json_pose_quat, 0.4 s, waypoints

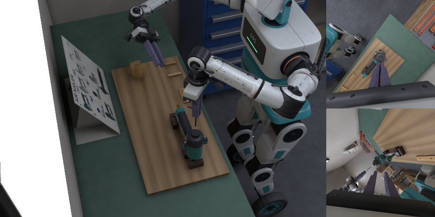R 510 -99 252, -15 94 -31, -70 -32 -63, 26. L 473 263 328, 0 0 -100, 69 73 0, 3. Base. Camera 817 1167 1487, -16 -63 -76, -96 27 -3
{"right": {"position": [0.510, -0.099, 0.252], "rotation": [0.515, -0.763, 0.272, 0.280], "gripper": 0.026}, "left": {"position": [0.473, 0.263, 0.328], "rotation": [0.001, 0.370, 0.929, 0.002], "gripper": 0.003}, "base": [0.000, 0.000, 0.000]}

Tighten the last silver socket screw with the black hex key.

{"left": {"position": [0.446, 0.263, 0.304], "rotation": [0.000, -0.001, 1.000, 0.000], "gripper": 0.004}}
